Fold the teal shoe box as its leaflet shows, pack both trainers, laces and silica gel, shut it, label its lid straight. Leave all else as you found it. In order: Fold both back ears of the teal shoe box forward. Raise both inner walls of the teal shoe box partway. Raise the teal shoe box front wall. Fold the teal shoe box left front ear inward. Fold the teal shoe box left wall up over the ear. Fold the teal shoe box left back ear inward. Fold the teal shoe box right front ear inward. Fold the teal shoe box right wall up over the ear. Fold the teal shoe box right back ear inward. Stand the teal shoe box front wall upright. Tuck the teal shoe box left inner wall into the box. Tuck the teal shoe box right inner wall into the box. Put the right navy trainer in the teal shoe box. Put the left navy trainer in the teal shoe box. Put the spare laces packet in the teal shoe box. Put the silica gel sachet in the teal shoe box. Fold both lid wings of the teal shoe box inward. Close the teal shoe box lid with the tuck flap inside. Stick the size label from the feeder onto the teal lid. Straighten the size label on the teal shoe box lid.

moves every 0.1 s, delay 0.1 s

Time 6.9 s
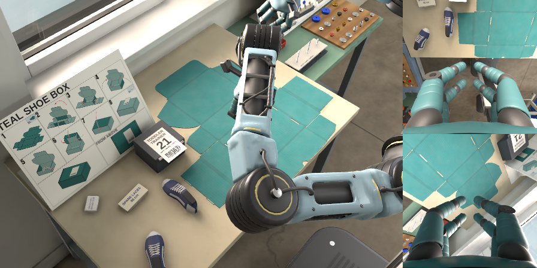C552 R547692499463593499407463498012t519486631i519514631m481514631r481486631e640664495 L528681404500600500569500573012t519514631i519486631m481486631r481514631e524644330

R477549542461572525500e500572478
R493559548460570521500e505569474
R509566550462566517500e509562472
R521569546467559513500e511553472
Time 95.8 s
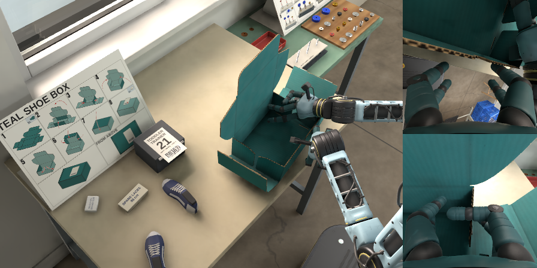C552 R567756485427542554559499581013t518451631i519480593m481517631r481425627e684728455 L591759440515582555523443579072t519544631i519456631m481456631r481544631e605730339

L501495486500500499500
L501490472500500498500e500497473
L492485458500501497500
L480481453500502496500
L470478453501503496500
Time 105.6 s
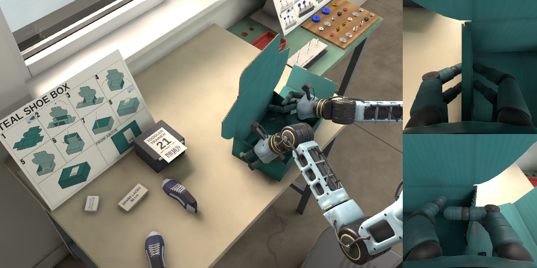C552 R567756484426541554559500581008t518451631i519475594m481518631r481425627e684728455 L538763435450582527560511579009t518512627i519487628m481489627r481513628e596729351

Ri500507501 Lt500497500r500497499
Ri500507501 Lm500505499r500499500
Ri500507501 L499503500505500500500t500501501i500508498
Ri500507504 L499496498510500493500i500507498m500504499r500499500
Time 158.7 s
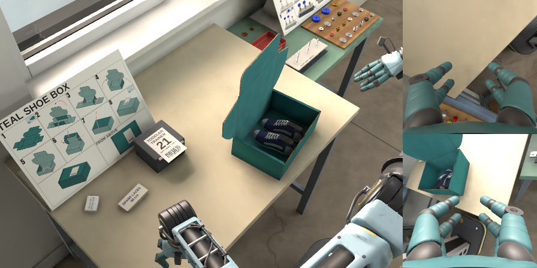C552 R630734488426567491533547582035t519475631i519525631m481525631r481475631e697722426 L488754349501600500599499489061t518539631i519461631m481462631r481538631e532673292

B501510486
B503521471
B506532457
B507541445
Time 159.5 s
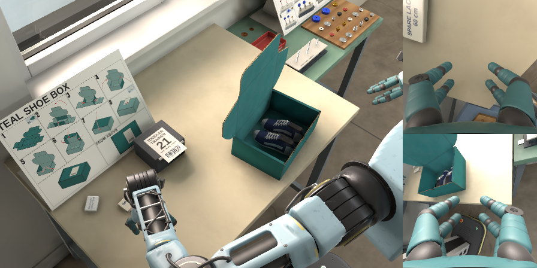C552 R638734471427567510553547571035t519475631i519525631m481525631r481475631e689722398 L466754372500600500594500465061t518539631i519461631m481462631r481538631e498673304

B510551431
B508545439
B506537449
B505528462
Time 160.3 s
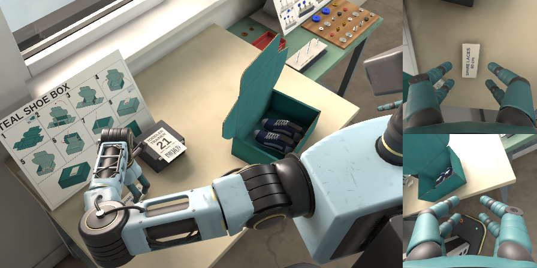C552 R641734454432567528569547555035t519475631i519525631m481525631r481475631e670722367 L450754401501600500582499443061t518539631i519461631m481462631r481538631e460673330

hold
hold
hold
hold
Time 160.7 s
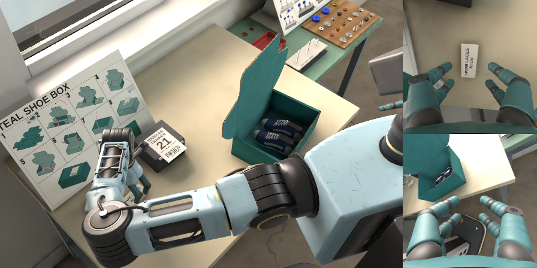C552 R641734454431567528569547556035t519475631i519525631m481525631r481475631e670722367 L450754400500600500582499443061t518539631i519461631m481462631r481538631e461673329

hold
L503509501500502500500
L503520502500504501500
L503529502
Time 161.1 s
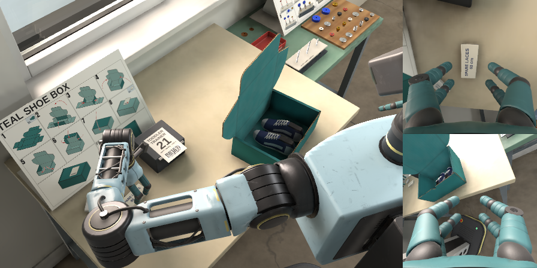C552 R641734454431567528569547556035t519475631i519525631m481525631r481475631e670722367 L451756401500600499581499442061t518539631i519461631m481462631r481538631e461674329

L502530501501502501500
L501525500
L501518499
L501509499
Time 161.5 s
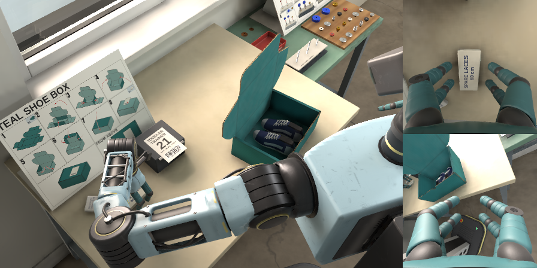C552 R641734454431567528569547556035t519475631i519525631m481525631r481475631e670722367 L451766401500600500580500440061t518539631i519461631m481462631r481539631e463682331

hold
L501500499500500500500
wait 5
L501499500
hold
hold
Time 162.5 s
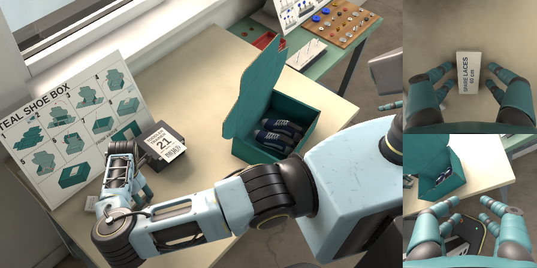C552 R641734454431567528569547556035t519475631i519525631m481525631r481475631e670722367 L451768401500600500580500440061t518539631i519461631m481462631r481539631e463684331

L501499499
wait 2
L499500499t500494501i500505500m500505500r500495500
L498501498
Lt500495500i500505500m500505500r500495500
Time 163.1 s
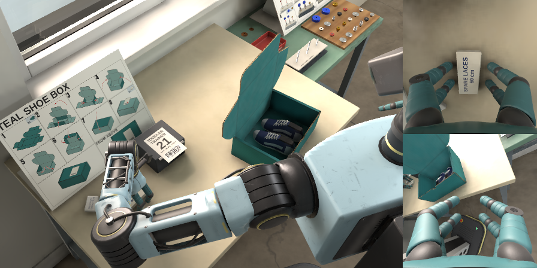C552 R641734454431567528569547556035t519475631i519525631m481525631r481475631e670722367 L451768401500600500580500440060t518538631i519462631m481462631r481538631e463684331

Lt500495500i500505500m500505500r500495500
Lt500495500i500505500m500505500r500495500
Lt500495500i500505500m500505500r500495500
Lt500495500i500505500m500505500r500495500
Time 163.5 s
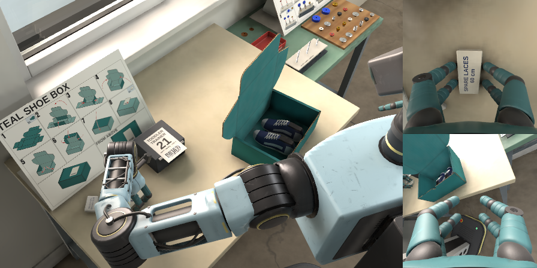C552 R641734454431567528569547556035t519475631i519525631m481525631r481475631e670722367 L451768401500600500580500440045t518530631i519469631m481469631r481531631e463683331

L500498500t500495500i500505500m500505500r500495500
L501489499t500495500i500505500m500506500r500495500
L502480499t500499500i500501500m500506500r500495500
L510472500500500499500t500498499i500502499m500502499r500498499
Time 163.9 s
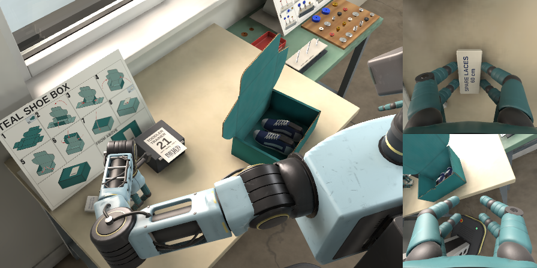C552 R641734454431567528569547556035t519475631i519525631m481525631r481475631e670722367 L451766401500600500580500440037t518526631i519472631m481473632r481527631e463683331

L521470502501500498500t500493498i500510498m500509497r500491498
L538475503501500497500t500488496i500517495m500517494r500484495
L552482503501501496500t500486496i500521494m500521493r500480494
L560487503501501495500
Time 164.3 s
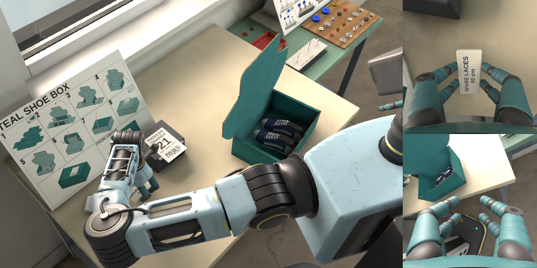C552 R641734454431567528569547556035t519475631i519525631m481525631r481475631e670722367 L459757402502600501580499440034t518524631i519474631m481474631r481525631e461676330

L562488503501500495500
L563487502501500496500
L563486502501500496500
L563486502501500496500
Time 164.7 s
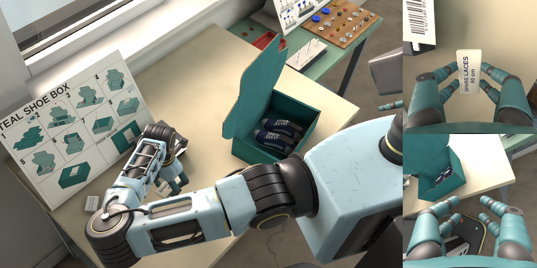C552 R641734454431567528569547556035t519475631i519525631m481525631r481475631e670722367 L481752403506600502579497439034t518524630i519474631m481475631r481525631e461677330

L562485503
L562485505501500497500
L561484507502500497500
L560484510
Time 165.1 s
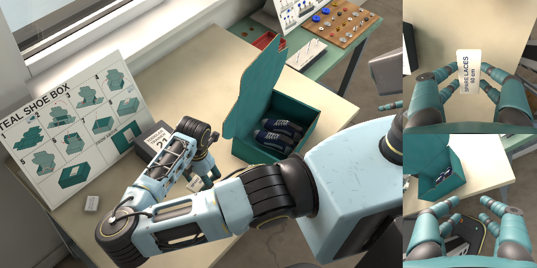C552 R641734454431567528569547556035t519475631i519525631m481525631r481475631e670722367 L503747405509600503579495439034t518524630i519474631m481475631r481525631e464687334

L559483514502500497500
L557483520
L555485525502500497500
L552487532502500497500
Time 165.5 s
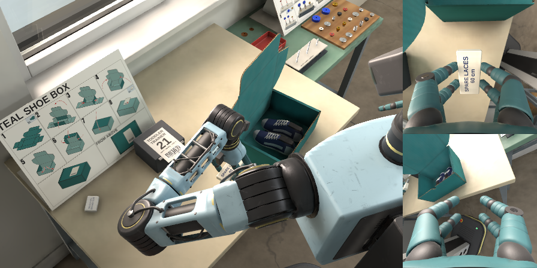C552 R641734454431567528569547556035t519475631i519525631m481525631r481475631e670722367 L524742411512599505579494439034t518524630i519474631m481475631r481524631e471701346

L549489537e531514556
L545491543e529503558
L541493546502500499500e530498555
L538496549501500500500e535497551
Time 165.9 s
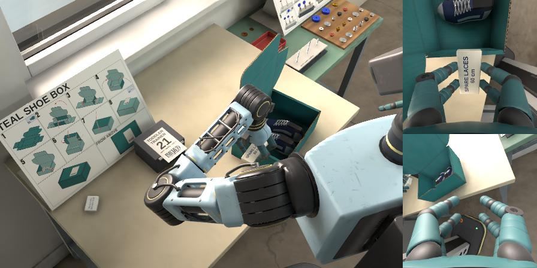C552 R641734454431567528569547556035t519475631i519525631m481525631r481475631e670722367 L541738425514599506579493439034t518524630i519474631m481475631r481524631e483708366

L537498550501499501500
L538500549499499503500
L540502548498498506500
L544503545497498509500
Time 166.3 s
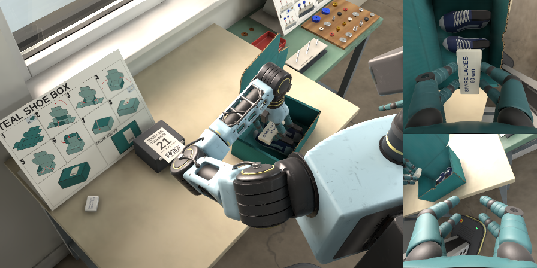C552 R641734454431567528569547556035t519475631i519525631m481525631r481475631e670722367 L554738443511599505580494440034t518524630i519474631m481475631r481524631e497706384

L544503540496497510500
L531502525497498508500
L515501511
L502500502
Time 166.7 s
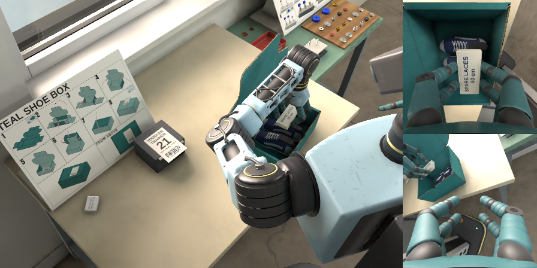C552 R642734454431567528569547555035t519475631i519525631m481525631r481475631e670722367 L568739456500600499582499442034t518524630i519474631m481475631r481524631e517698399

hold
hold
hold
hold
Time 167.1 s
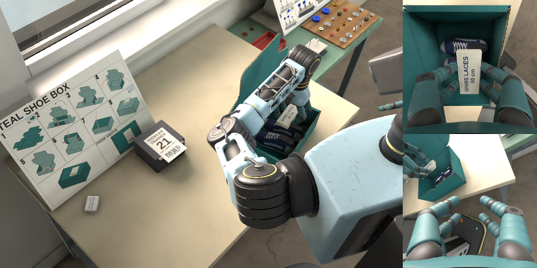C552 R641734454431567528569547556035t519475631i519525631m481525631r481475631e670722367 L568739456500600500582500442034t518524630i519474631m481475631r481524631e518698400

hold
L499500498
hold
hold
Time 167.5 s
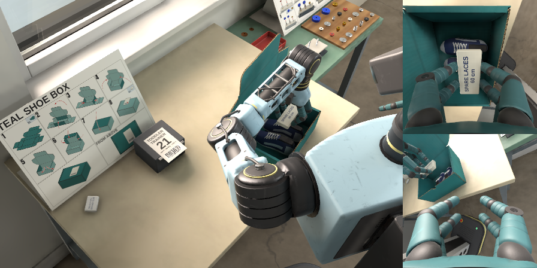C552 R641734454431567528569547556035t519475631i519525631m481525631r481475631e670722367 L568739456500600500582500442034t518524630i519474631m481475631r481524631e518698400

L499500499
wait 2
L499511499
L499522499
L499532498500499500500
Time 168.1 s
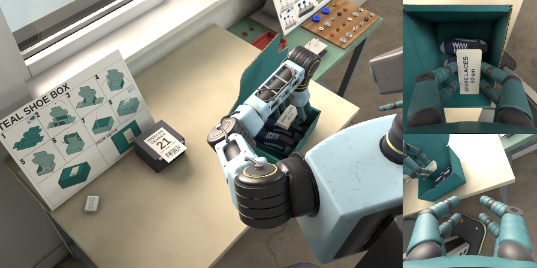C552 R641734454431567528569547556035t519475631i519525631m481525631r481475631e670722367 L568741456500600500582500442034t518524630i519474631m481475631r481524631e518698399

L500533498
L500528498
L500520498
L499511499
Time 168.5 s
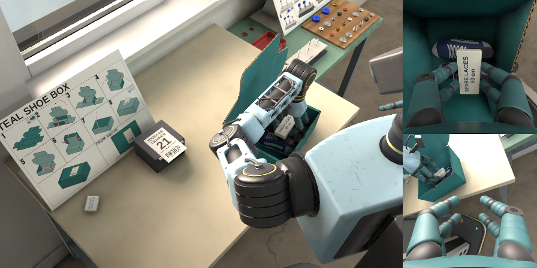C552 R641734454431567528569547556035t519475631i519525631m481525631r481475631e670722367 L568752456500600499582500443034t518524630i519474631m481475631r481524631e520702397

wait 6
L499499499
hold
hold
L499499498t500494499i500511498m500510498r500490498
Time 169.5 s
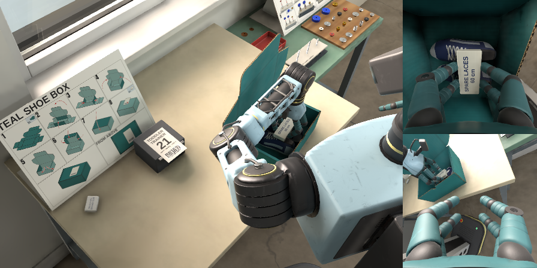C552 R641734454431567528569547556035t519475631i519525631m481525631r481475631e670722367 L568754456500600500582500443034t518524630i519474631m481475631r481524631e520702397

Lt500501500i500501500m500501500r500501500
Lt500502500i500498500m500498500r500502500
Lt500504500i500496500m500496500r500504500
Lt500510500i500490500m500490500r500509500
Lt500510500i500490500m500490500r500510500
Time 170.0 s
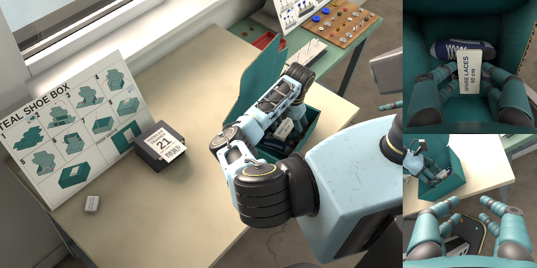C552 R641734454431567528569547556035t519475631i519525631m481525631r481475631e670722367 L568754456500600500582500443041t518528631i519471631m481471631r481528631e519703397

Lt500507500i500494500m500494500r500507500
Li500498500
hold
hold
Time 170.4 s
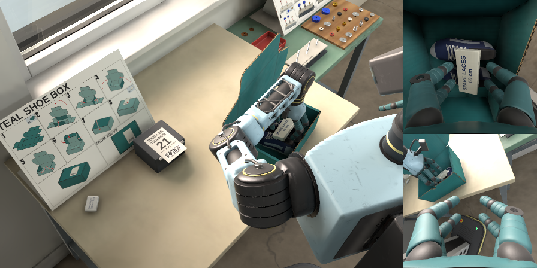C552 R641734454431567528569547556035t519475631i519525631m481525631r481475631e670722367 L568754456500600500582500443056t518536631i519464631m481464631r481536631e520703397

L499492499
L499479499e496492505
L492470492502500499500
L480469478504500497500
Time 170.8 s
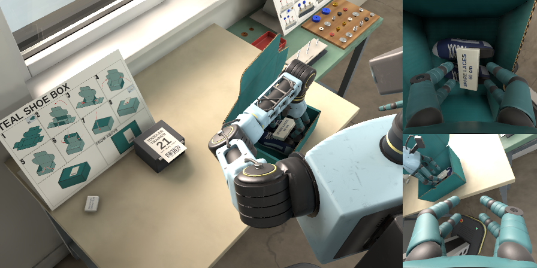C552 R641734454431567528569547556035t519475631i519525631m481525631r481475631e670722367 L568750456500600500582500443057t518536631i519464631m481464631r481536631e519702397

L467474464506500496500
L460480455506500496500
L457487452504500496500
L458492450503500497500
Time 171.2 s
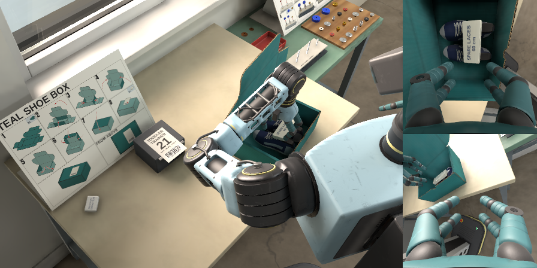C552 R641734454431567528568547556035t519475631i519525631m481525631r481475631e670722367 L557741444505600508582501443057t518536631i519464631m481464631r481536631e504705390

L457496450e452503455
L457499450
L455502452498499501500
L454506454497497502500
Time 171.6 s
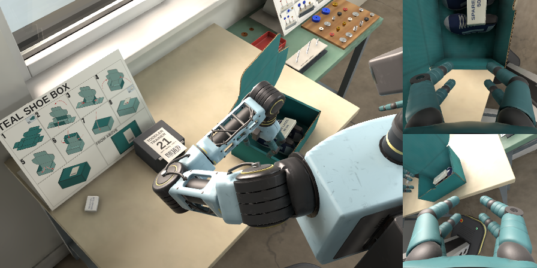C552 R641734454431567528568547556035t519475631i519525631m481525631r481475631e670722367 L542739427507599511582500443057t518536631i519464631m481464631r481536631e487707373

L452509457496496502500
L449511461495495503500
L446512466494494503500
L443513471494493504500
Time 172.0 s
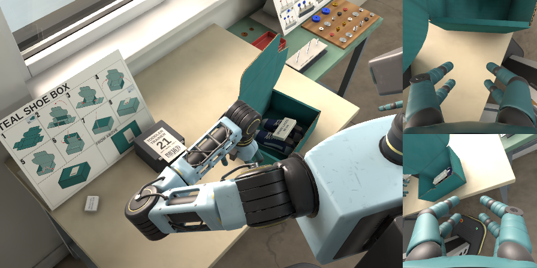C552 R641734454431567528568547556035t519475631i519525631m481525631r481475631e670722367 L525742412504600508585500447057t518536631i519464631m481464631r481536631e474703355

L442513477494492503500
L440512483495491503500
L439511488495490502500
L437510492496489502500
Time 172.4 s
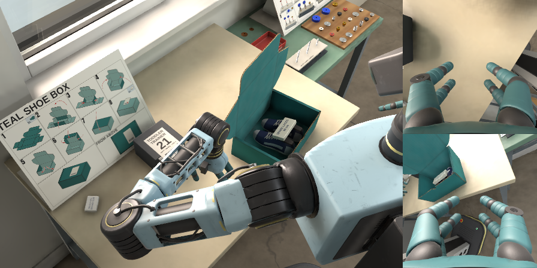C552 R641734454431567528569547556035t519475631i519525631m481525631r481475631e670722367 L504747404501600501590500456057t518536631i519464631m481464631r481536631e465690340

L437508496497489502500
L436507498497489502500
L437506499498489501500
L437505500499489501500
